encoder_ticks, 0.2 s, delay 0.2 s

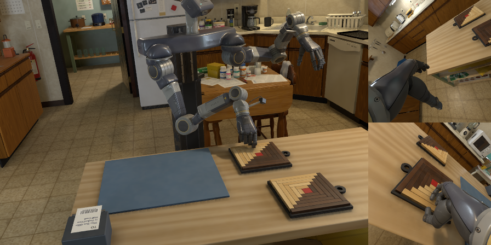R joints -22 35 -20 86 -19 -97 54, 519 14 19, 1 4 -100, 95 -32 0, 11, tips 18 29 107, 18 65 108, 7 44 67, -10 41 60, -22 41 55. L joints 90 86 -46 101 88 -97 8, 392 432 284, 0 0 -100, -100 0 0, 96, tips 15 12 123, 21 -106 124, 4 -106 125, -13 -107 122, -28 -104 102. Torso joints 551. Base. Camera 1614 -762 696, -85 36 -38, 42 90 -8
1793,2443,1823,3031,1831,944,2663,11,18,29,107,18,65,108,7,44,67,-10,41,60,-22,41,55,3070,3028,1519,3194,3051,944,2143,96,15,12,123,21,-106,124,4,-106,125,-13,-107,122,-28,-104,102,551,0,0,2048

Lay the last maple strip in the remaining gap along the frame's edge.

1789,2480,1829,3047,1837,896,2643,13,18,27,107,18,67,108,7,43,72,-10,41,62,-22,41,57,3070,3028,1519,3194,3051,944,2143,96,15,12,123,21,-106,124,4,-106,125,-13,-107,122,-28,-104,102,551,0,0,2048
